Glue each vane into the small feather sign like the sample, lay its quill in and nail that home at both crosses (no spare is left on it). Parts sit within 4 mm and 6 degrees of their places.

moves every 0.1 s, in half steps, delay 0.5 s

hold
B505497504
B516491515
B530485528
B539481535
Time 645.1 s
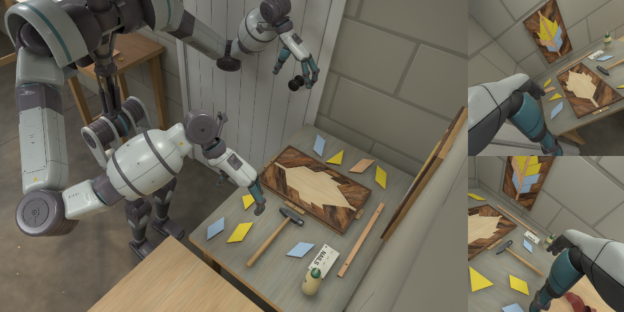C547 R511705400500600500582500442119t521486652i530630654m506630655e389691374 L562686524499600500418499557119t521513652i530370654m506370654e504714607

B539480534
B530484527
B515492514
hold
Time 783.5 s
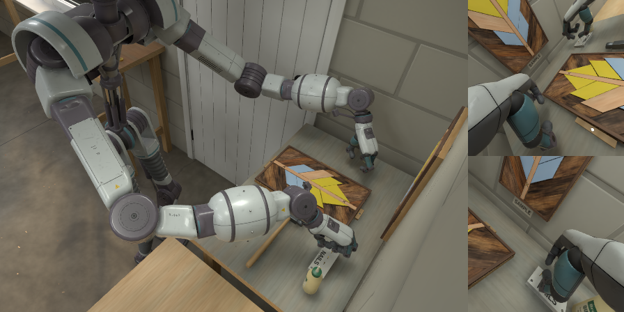C547 R588750381514599494590485459003t524541633i527575635m509554593e444692370 L627747470500600500466500594028t524475633i525408635m509446593e526708550

hold
hold
hold
R496516501498500499500
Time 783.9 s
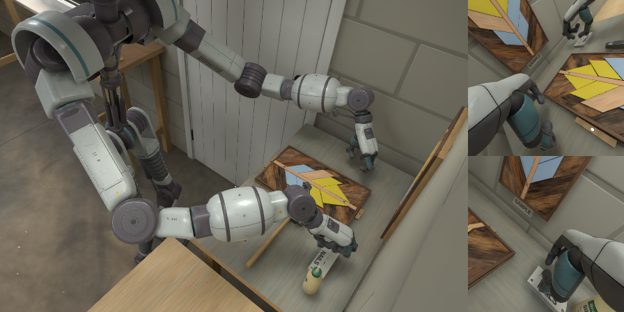C547 R588750381514599494590485459003t524541633i527575635m509554593e442704378 L627747470500600500466500594028t524475633i525408635m509446593e526708550

R494528502
R496530501
R499518498
R500508500
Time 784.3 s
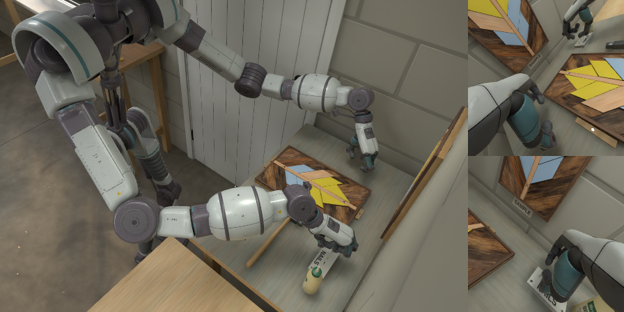C547 R588750381514599494590485459003t524541633i527575635m509554593e442704379 L627747470500600500466500594028t524475633i525408635m509446593e526708550

hold
hold
Rt500502500i500498500
Rt500505500i500495500
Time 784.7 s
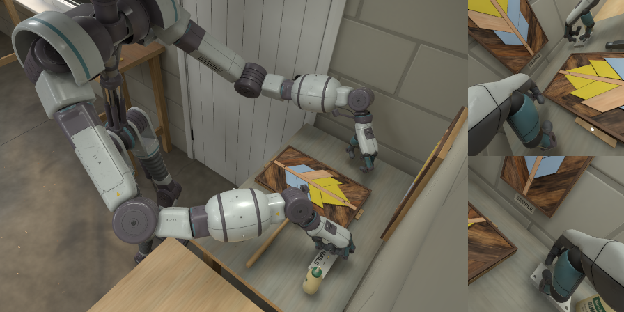C547 R588755381515599493590484460003t524541633i527575635m509554593e441706380 L627747470500600500466500594028t524475633i525408635m509446593e526708550

Ri500495500
Rt500504500i501495500
Rt500503500i501495500
Rt500503500i501495500
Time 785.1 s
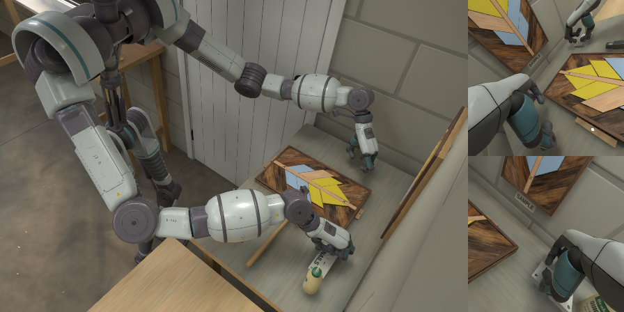C547 R588756381515599493590484460002t524542633i527575636m509554593e441707380 L627747470500600500466500594028t524475633i525408635m509446593e526708550

Rt500504500i500497500
Rt500501500i500499500
Rt500501499i500498499m500500499
Rt500502498i500497498m500499496
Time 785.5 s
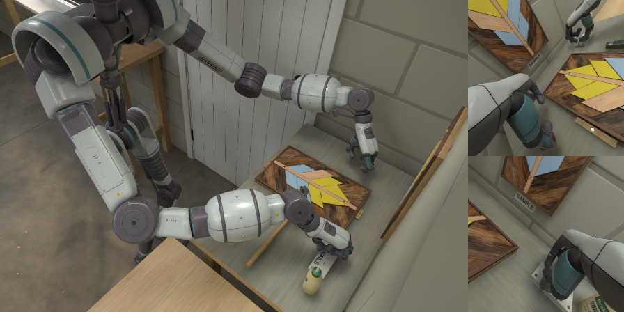C547 R588756381515599493590484460000t524547633i528568636m509554593e441707380 L627747470500600500466500594028t524475633i525408635m509446593e526708550

Rt500502498
Rt500503499i500497499m500500496
Ri501497499m500500496
Rm500500496
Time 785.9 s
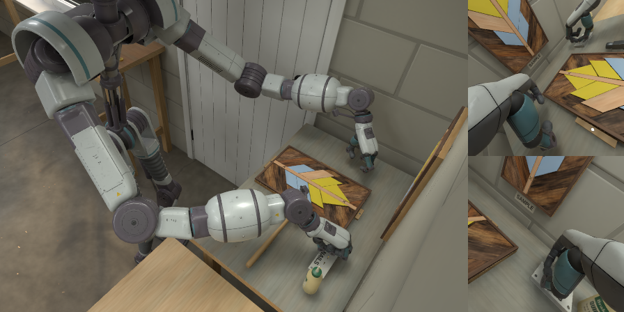C547 R588756381515599493590484460000t524549633i528566636m509554593e441706380 L627747470500600500466500594028t524475633i525408635m509446593e526708550

Rm500501497
Rm500501500
R500504500m500500502
R500508500m500500503
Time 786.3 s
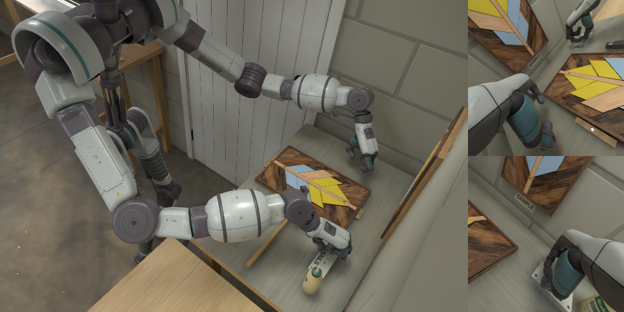C547 R588756381515599493590484459000t524549633i528565635m509554588e441706380 L627747470500600500466500594028t524475633i525408635m509446593e526708550

R500510500
R499512498
R499514498
R500512500
R500508500
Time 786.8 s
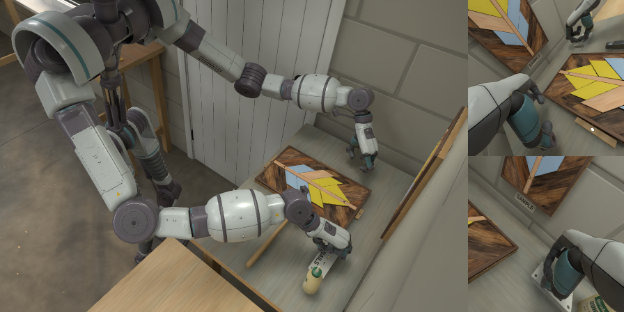C547 R588756381515599493590483459000t524549633i528565635m509554587e441707380 L627747470500600500466500594028t524475633i525408635m509446593e526708550

R502504499
R502500499
R500498500
R499494498
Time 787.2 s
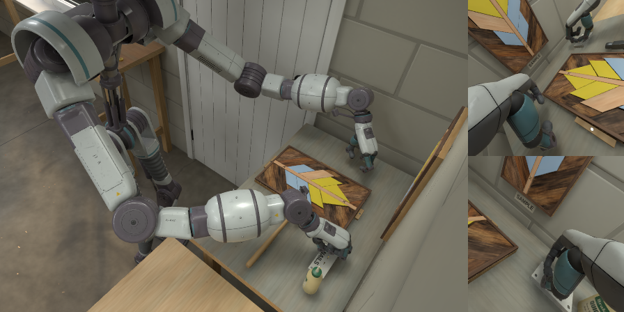C547 R588756381515599493590483460000t524549633i528565635m509554588e441707380 L627747470500600500466500594028t524475633i525408635m509446593e526708550

R500490500
R502486499t501503498m500500501
R500488500i500497498
R500490500
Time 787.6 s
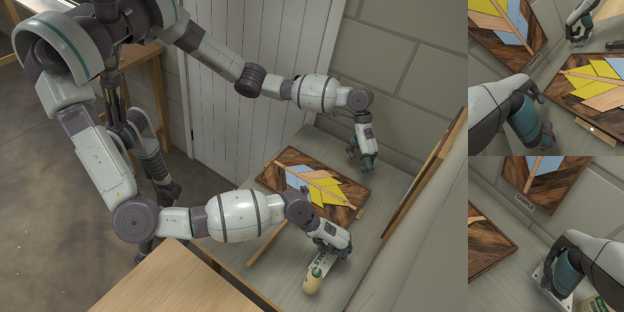C547 R588756381515599493590484459000t524549633i528565635m509554588e441707380 L627748470500600500466500594028t524475633i525408635m509446593e526708550

R500492500m500500499
R500494500
hold
Rm500500499
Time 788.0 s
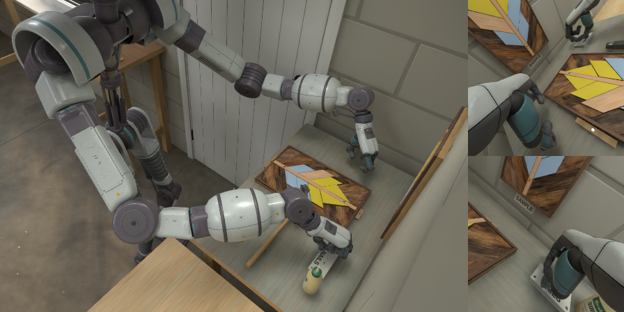C547 R588753381515599493590483459000t524549633i528565635m509554589e441706380 L627747470500600500466500594028t524475633i525408635m509446593e526708550

hold
hold
hold
R507484517501502502500
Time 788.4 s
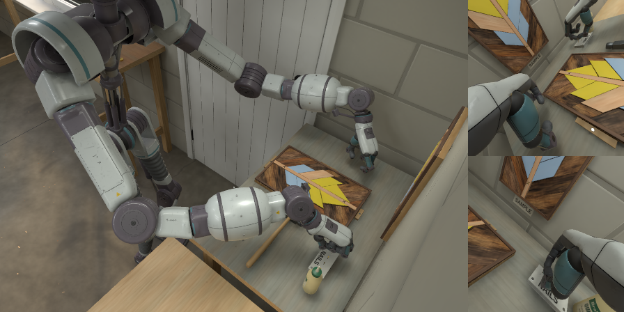C547 R588752381515599493590484459000t524549633i528565635m509554588e441706379 L627747470500600500466500594028t524475633i525408635m509446593e526708550

R515470535
R530470564501500504500t502504499
R538484585502500506500e553492538
R544492598502500506500e560492547
R544494598501500504500t501503498
R544502598502500506500
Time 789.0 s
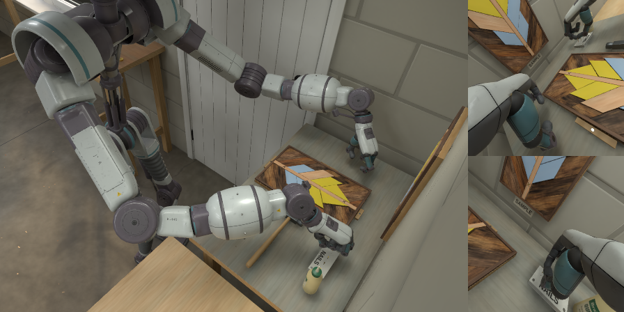C547 R589748385514599493590484459000t524549633i528565635m509554587e443705380 L627747470500600500466500594028t524475633i525408635m509446593e526708550

R543506596502500506500t500504498i501496498m500500499
R542508594502500506500t500503498
R539512589504500505500e552488562
R532512574e540488549
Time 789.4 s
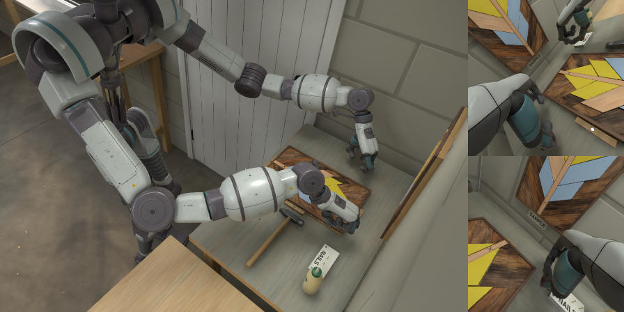C547 R597746404511599494590488459000t525549633i528565635m509554587e455704390 L627747470500600500466500594028t524475633i525408635m509446593e526708550

R522508552501500502500i500497499
R510506526t500504498i500497498
Ri500496498m500500499
R499500498t501505498i501495498
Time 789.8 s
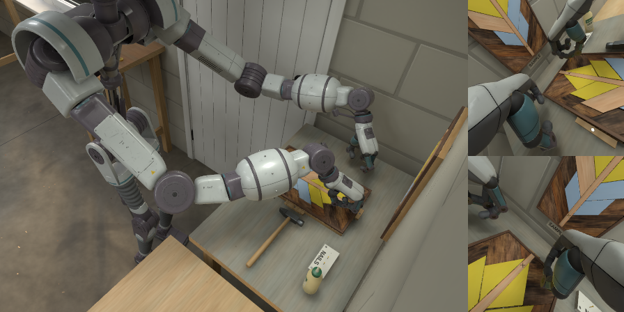C547 R606748424506600496591493458000t524549633i528564635m509554586e467702405 L627747470500600500466500594028t524475633i525408635m509446593e526708550

Rm500500498
Rt501506497i501495497m500500499
Rt501507497i501494497
Ri501494496
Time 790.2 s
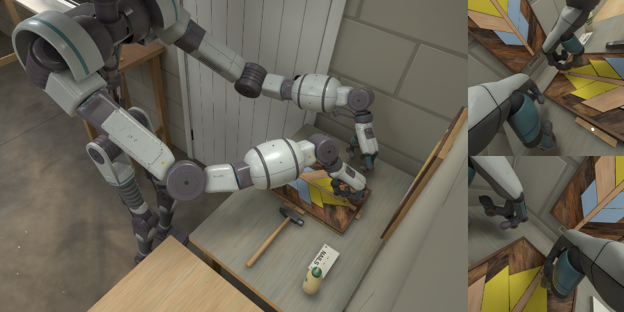C547 R609749432505600496591494458000t524549633i528564635m509554586e471701410 L627747470500600500466500594028t524475633i525408635m509446593e526708550

R496496493t501508496i501493496 L496500493500502500500t500497500i500503500
R490484480i501494496m500500498 L485502477499510496500t500494500i500506500
R482476460499500498500t501505497i501496497 L472502462498518492500t500491500i501509500
R470480436499500496500t500500498i500502499m500500501 L462504449495524491500t500489500i501510500
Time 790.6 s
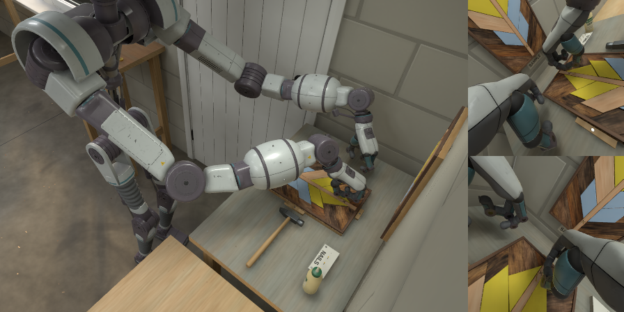C547 R609749432505600497591494458000t524549633i528564635m509554585e471701410 L627747470500600500466500594028t524475633i525408635m509446593e526708550

R459492418499500496500t500494500i499509501m500498505 L457504440495528489500i501510500
R457496411499500496500t500491501i499512501m500500509e445508435 L456506436494530487500t500494500i501505500
R459498410499500496500i499509501e446504437 L456508436494530487500t500496500i501504500
R459506412499500496500e446504443 L457512440493530490500t500506500i500501500
